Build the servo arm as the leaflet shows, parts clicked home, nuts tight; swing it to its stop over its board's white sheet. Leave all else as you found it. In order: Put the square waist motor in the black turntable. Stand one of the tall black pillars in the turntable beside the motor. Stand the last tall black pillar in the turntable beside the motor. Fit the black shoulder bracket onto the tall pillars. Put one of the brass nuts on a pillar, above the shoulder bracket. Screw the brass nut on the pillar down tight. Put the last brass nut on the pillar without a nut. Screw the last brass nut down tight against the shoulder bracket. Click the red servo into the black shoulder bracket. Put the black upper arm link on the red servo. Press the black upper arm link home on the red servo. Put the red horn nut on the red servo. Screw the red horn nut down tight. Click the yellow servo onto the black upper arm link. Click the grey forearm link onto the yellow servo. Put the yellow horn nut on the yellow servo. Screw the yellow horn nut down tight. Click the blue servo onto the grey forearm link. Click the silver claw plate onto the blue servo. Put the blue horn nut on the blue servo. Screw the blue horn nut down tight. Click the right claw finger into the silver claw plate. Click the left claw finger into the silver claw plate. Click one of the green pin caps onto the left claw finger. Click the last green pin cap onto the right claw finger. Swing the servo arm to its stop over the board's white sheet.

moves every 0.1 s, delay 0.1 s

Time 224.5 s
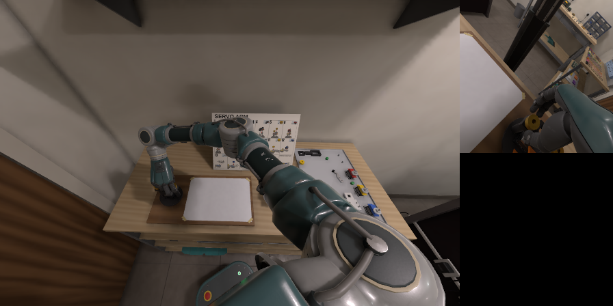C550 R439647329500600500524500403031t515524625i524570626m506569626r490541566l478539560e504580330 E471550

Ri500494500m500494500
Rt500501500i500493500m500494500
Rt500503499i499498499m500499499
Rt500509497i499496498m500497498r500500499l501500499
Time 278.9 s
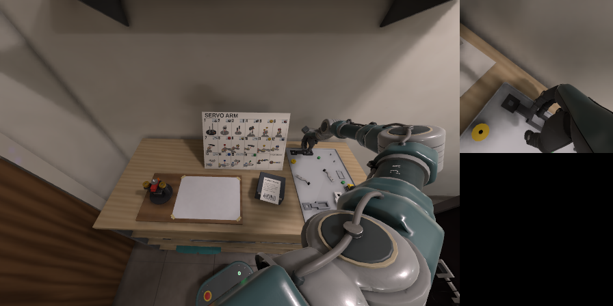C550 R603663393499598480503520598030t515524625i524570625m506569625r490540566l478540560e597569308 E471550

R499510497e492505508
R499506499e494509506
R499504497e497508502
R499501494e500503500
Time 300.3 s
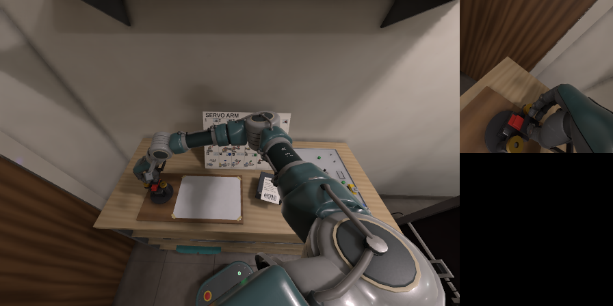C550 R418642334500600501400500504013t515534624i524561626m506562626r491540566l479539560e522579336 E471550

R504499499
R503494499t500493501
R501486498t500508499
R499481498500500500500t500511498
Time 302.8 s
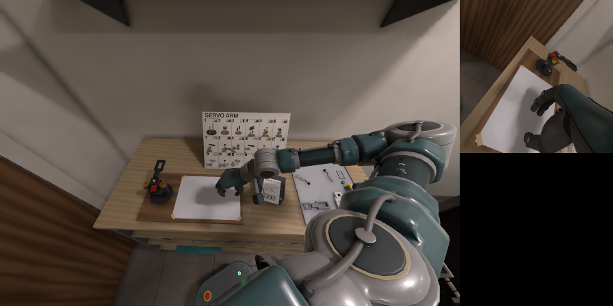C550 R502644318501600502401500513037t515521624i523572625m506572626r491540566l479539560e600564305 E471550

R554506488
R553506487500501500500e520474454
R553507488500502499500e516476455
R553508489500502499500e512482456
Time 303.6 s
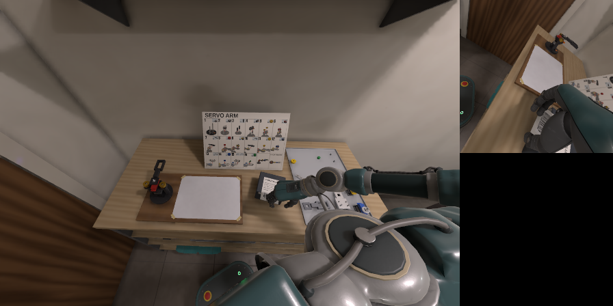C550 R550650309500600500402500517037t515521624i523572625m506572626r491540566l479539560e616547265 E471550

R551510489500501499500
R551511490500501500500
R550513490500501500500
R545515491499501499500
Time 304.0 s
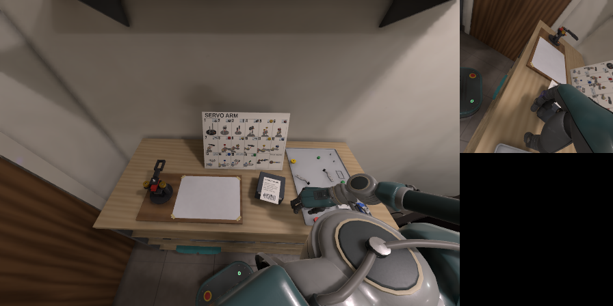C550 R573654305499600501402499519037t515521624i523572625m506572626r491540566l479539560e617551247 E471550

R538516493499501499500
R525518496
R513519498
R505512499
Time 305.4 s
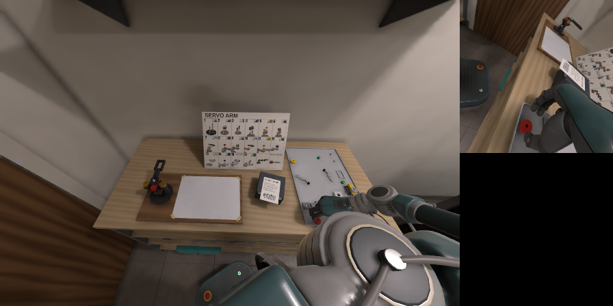C550 R591665302500600500402500521037t515521624i523572625m506572626r491540566l479539560e617559243 E471550

hold
R500507501
R501514501501501500500
R500516502
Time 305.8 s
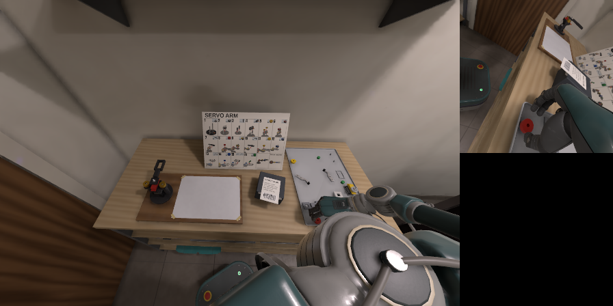C550 R591668302499600500402499521037t515521624i523572625m506572626r491540566l479539560e617561244 E471550

R499514501
R499508500
hold
R499500500
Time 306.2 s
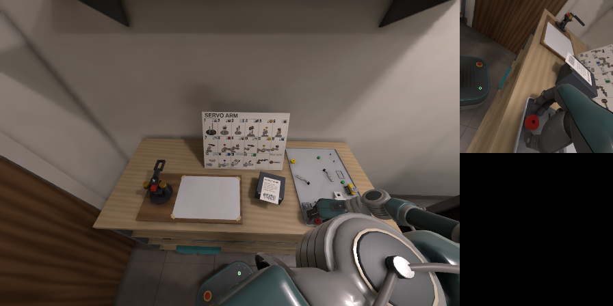C550 R591672302499600501402499522037t515521624i523572625m506572626r491540566l479539560e617564245 E471550

hold
Rt500504500i500497500m500496500
Rt500509500i500491500m500491500
Rt500513500i500488500m500488500
Rt501503499i500498499m500498499
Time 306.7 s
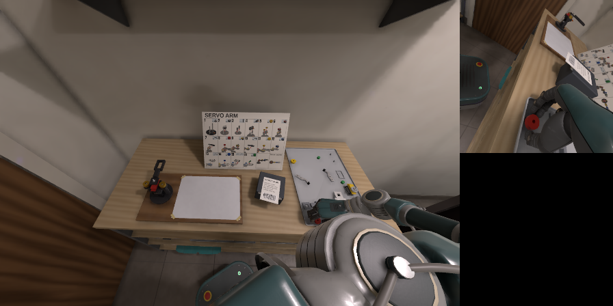C550 R591672302499600501402499522026t515526624i524567626m506567626r491540566l479539560e617564245 E471550

Rt501507498i500498499m500497498r499500498l500500498
Rt502513496i499496498m499495497r500500497
Rt501514496i499494498m499493497l501500497
R498497500r500500497
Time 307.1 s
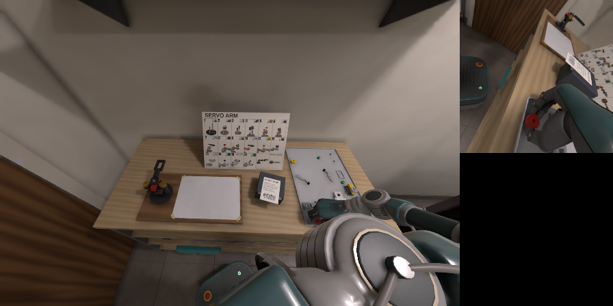C550 R591672302499600501402499522020t515530624i523565625m506564625r490540564l479539558e617564245 E471550

R498494500i499493499m500493498r500500497l501501497
R499488500i499493499
R499484500t500509498i499494499m500495499r500500497l500500498
R498489500t499507498i500495498r500500497l500500498
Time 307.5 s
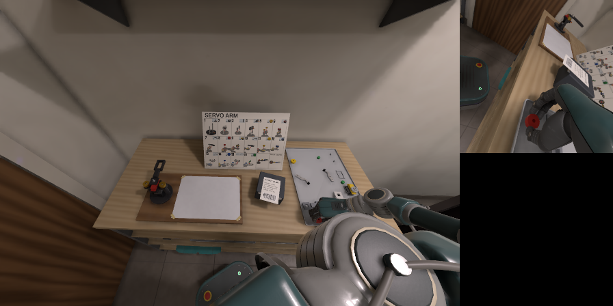C550 R591668302499600501402499521019t515530624i523565625m506564625r490540561l479540555e617562244 E471550

R499496500m500496498l500500498
Ri500496499r500501497l500501498
R499500500l500501498
hold
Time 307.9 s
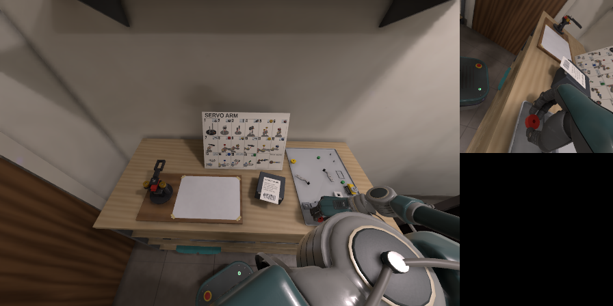C550 R591666302500600501402499522020t514529624i524564625m506564625r491541558l479540552e617560243 E471550

Rm500496499r499501499l500501499
R493494501500498500500
R483485503500496500500
R471479505500493500500t501508498r500502499
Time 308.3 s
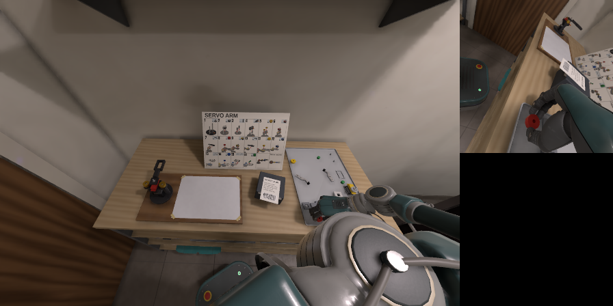C550 R588663303499600501402499519020t514530624i524564625m506565625r490541556l478542551e617558244 E471550

R459478507500490500500
R453480509500488500500
R450482510500487500500
R449484510500487500500
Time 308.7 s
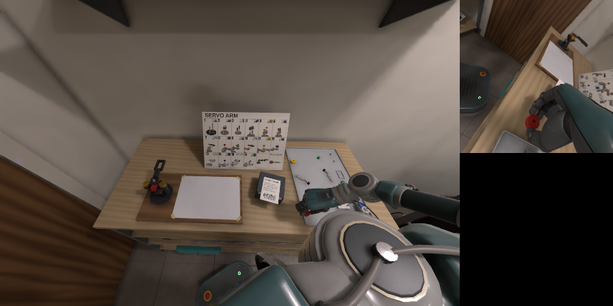C550 R572656306500600501400500504020t514530624i524564625m506564625r490543556l478542551e617554250 E471550

R448485510500487500500
R448486510500487500500
R448486509500486500500
R448487509500486501500
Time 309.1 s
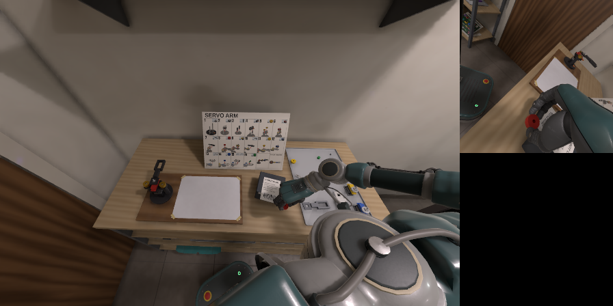C550 R550649310500600501401500484020t514530624i524564625m506564625r490543556l478542551e617553266 E471550

R448487509500487501500
R448488510500487500500
R448488509500486500500
R448489509500486500500
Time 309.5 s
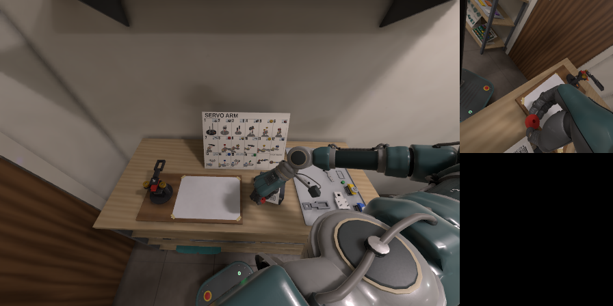C550 R527644314500600501407500464020t514530624i524564625m506564625r490543556l478542551e611557287 E471550

R448489509500487500500
R447490509501487501500t501510498i499495499m500495498
R447490509501486501500
R448490508500486500500t501512497i499494498m500494498e454504545
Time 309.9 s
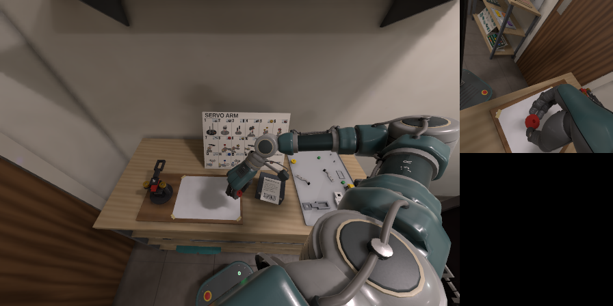C550 R502639319500600501418500443020t514530624i524564625m506564625r490543556l478542551e593564314 E471550

R449491508500487500500
R449491508501487500500t502514497i499493498m500493498
R449492508500487500500t502514496
R448492508500486501500
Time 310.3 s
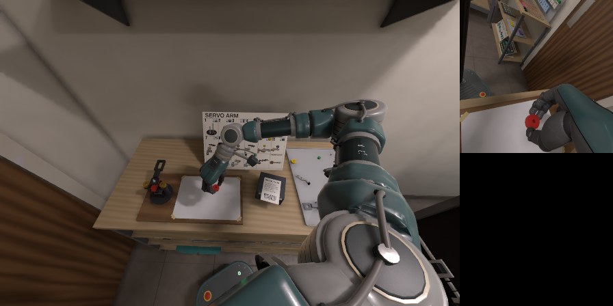C550 R482635322500600501429501429019t515530624i524564625m507564625r490543556l478542551e576564327 E471550

R448493508500486501500e442502522
R448493508501487500500
R448493509501487500500
R448494508501486500500
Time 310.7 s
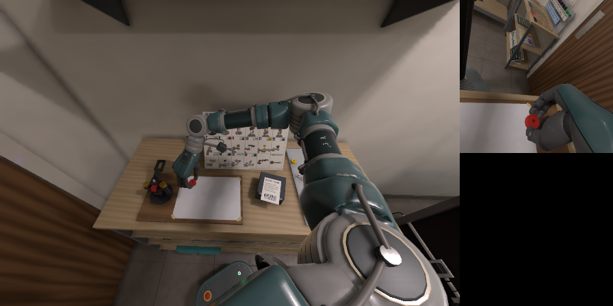C550 R460632326500600500445500416019t515530624i524564625m507564626r490543556l478542551e551566336 E471550

R448496508500486500500
R448497508500486501500e433503497
R448498509501487501500
R451500508501488500500
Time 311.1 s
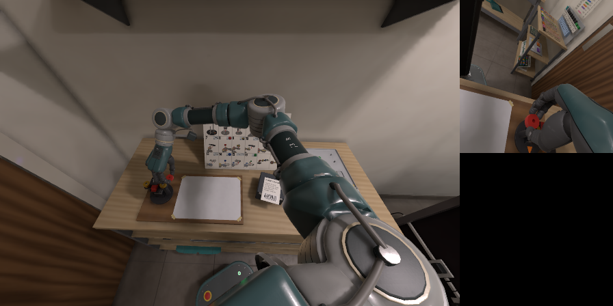C550 R437631330499600499465499406019t515530624i524564625m507564626r490543556l478542551e523568337 E471550

R457504506501489500500
R468510505501491500500
R481515503501495500500
R492514501501498500500
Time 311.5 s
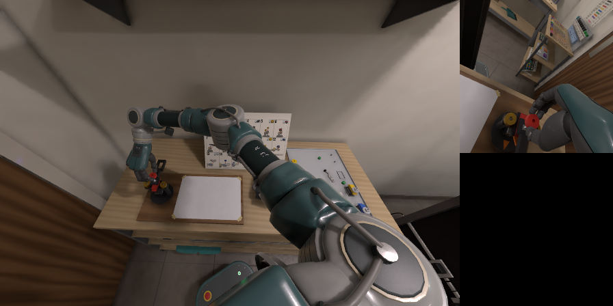C550 R421634333499600499479499402019t515530624i524564625m507564626r490543556l478542551e497571329 E471550

Rt500511497
R500501499t500509498i499494499m500495498
hold
hold
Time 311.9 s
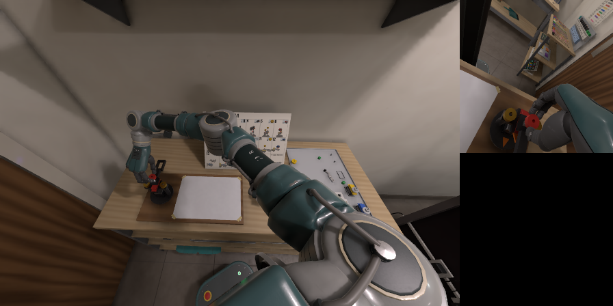C550 R419636334499600499480499402020t515530624i524564625m507564625r490543556l478542551e492573326 E471550

Ri499495498
R500499498
R501499497
hold
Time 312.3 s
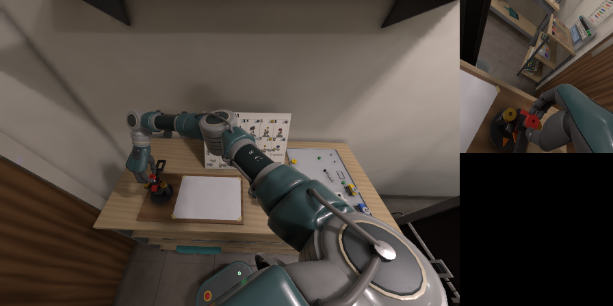C550 R419636334499600500480499402020t514529624i524564625m507564625r490543556l478542551e493573326 E471550

hold
hold
R500500497500499500500
R499501497
R499503498
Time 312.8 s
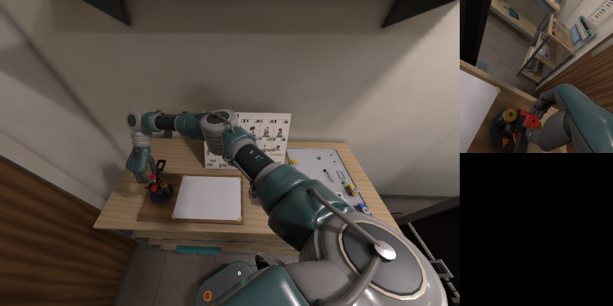C550 R420636333499600500481499402020t514529624i524564625m507564625r490543556l478542551e493573326 E471550

R500504498
R501504498
R501503499
R500502499
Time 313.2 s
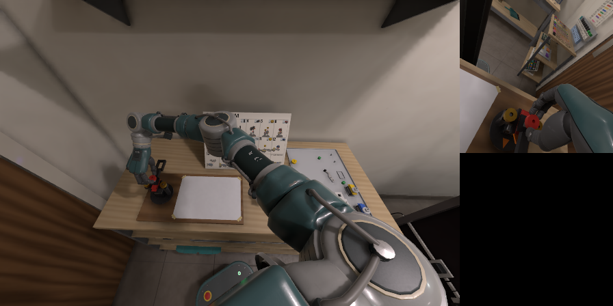C550 R419638333499600499481499402020t514529624i524564625m507564625r490543556l478542551e493574326 E471550

Rt502511497
hold
hold
R500501498
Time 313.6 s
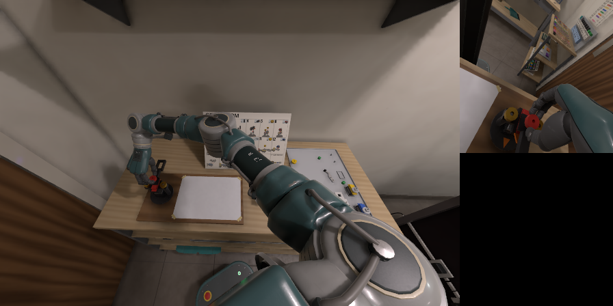C550 R419639333499600499481499402020t515530624i524564625m507564625r490543556l478542551e492574326 E471550

R500502498500503499500
R500502498500515499500e515498507
R501500498501529500500
R501499498501535501500
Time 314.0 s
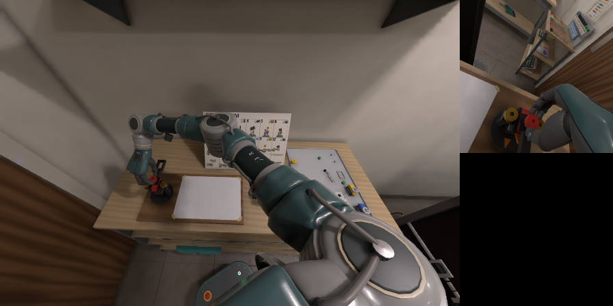C550 R419640333501600500471500404020t515529624i524564625m507564625r490543556l478542551e495574327 E471550

R501499498500536501500t501512497e537496515
R500499498500535501500t502513496i499494499m499494498
R500499498500533500500t502515496m499493498
R500499498500531500500e518485507
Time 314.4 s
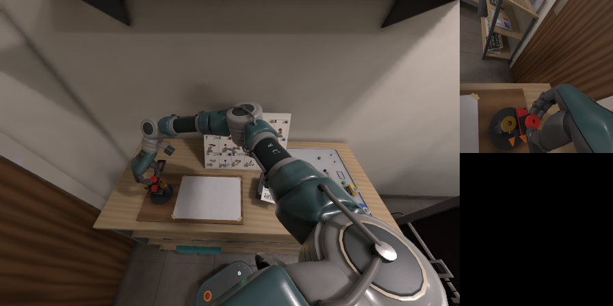C550 R419640333500600501427501432020t514530624i524564625m507564625r490543556l478542551e511572334 E471550

R500500498500529501500t503514496i499493498
R500500498500528501500
R500500498500527500500e499469502
R500500498500525499500
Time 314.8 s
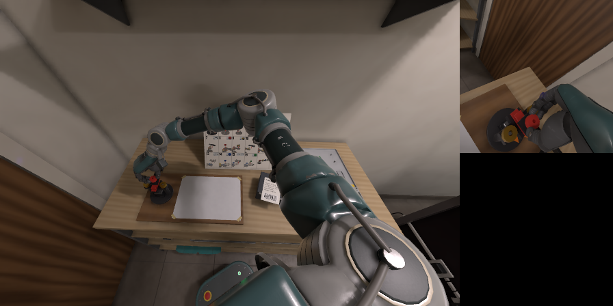C550 R419640333500600501405500470019t514530624i524564625m506564626r490543556l478542551e518563337 E471550

R501500498500524499500e489470497
R501500498500523500500e494484498
R501500498500523500500e500500500
R501500498500525500500e505515502
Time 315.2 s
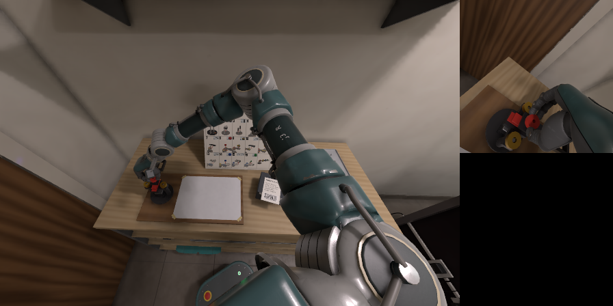C550 R419640334500600501400500506019t514530624i524564625m506564626r490543556l478542551e515551336 E471550

R500500498500528500500
R500500498500532500500
R500500498500536500500
R499500498500539499500e480511495
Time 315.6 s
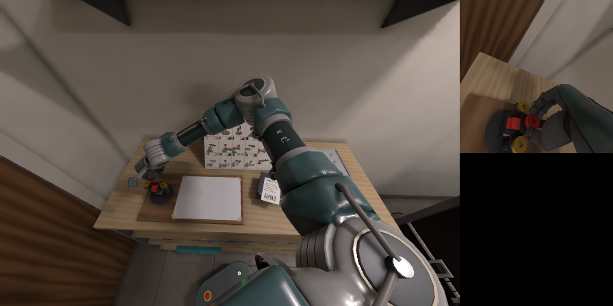C550 R419640333500600501411499545019t515531624i524564625m506565626r490543556l478542551e516558336 E471550

R499500498500542499500
R499500498501545499500e467512489
R499499499500548499500e463512486
R499500499500551499500
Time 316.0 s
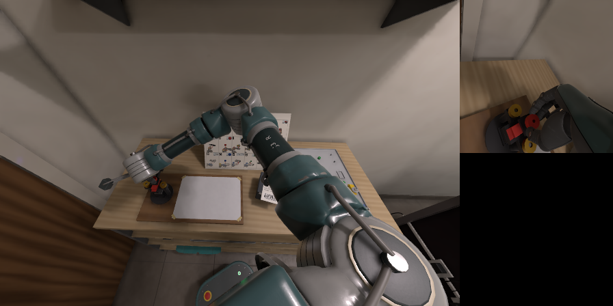C550 R419640333499600501453499588019t515530624i524564625m506564626r490543556l478542551e505563334 E471550

R499499499500552499500e462517480
R499499499500552499500
R499499498500552500500e466526475
R500499498500543499500
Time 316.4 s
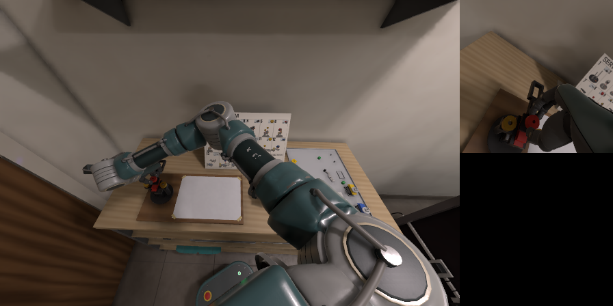C550 R419640333499600501527500596019t514530624i524563625m506564626r490543556l478542551e490569326 E471550

R501499498500523499500
hold
hold
hold
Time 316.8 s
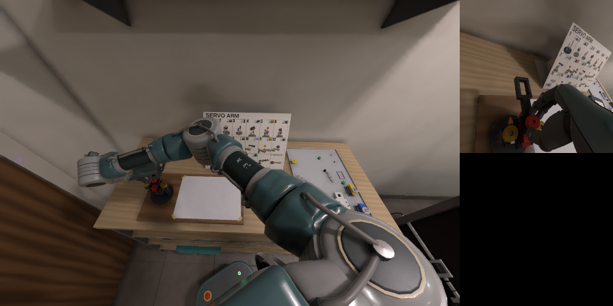C550 R419640333500600501562499579019t514530624i524563625m506565626r490543556l478542551e484575320 E471550

R500499497503499497500t502508498i499497499m500495498
R499499497506497495500t500501500i500499500m500499500e494506493
R500498497504490496500t500499500i500501500m500501500e502509499
R500498498501481498500t500498500i500501500m500502500
